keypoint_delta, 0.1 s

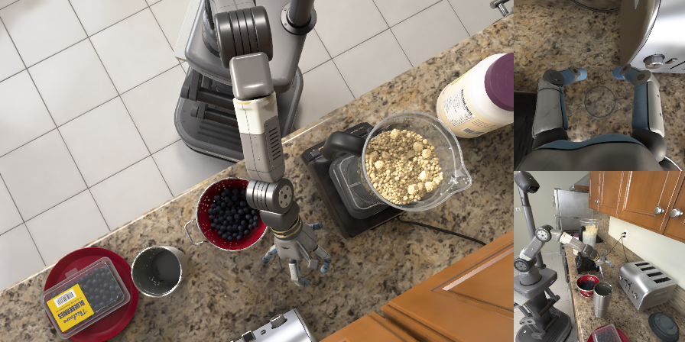R 127 1008 -84, 38 68 -62, -86 51 4, 116, tips 0 -32 122, 34 0 123, 0 97 107, -98 0 107. Camera 1149, 2 99 11, 100 -2 0

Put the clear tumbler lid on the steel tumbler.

R503513495503497499496501499t500500500i500500500m500500500r500500500
